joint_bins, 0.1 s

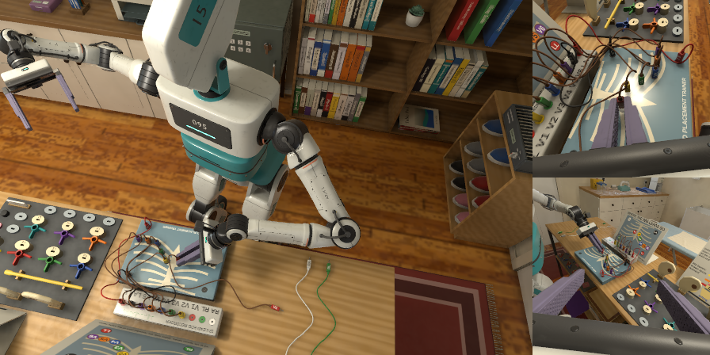R joints 138 115 -100 98 -42 100 -55, 309 -431 353, 42 79 -44, 88 -47 0, 128. L joints 39 54 -60 129 -133 51 17, 433 69 78, 44 -57 -69, -79 -61 0, 11. Torso joints 318. Base. Camera 639 459 1145, -48 -24 -84, -47 88 2

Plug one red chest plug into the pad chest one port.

128 128 128 128 128 128 128 255 127 127 128 127 127 127 128 0 128 128 128 128
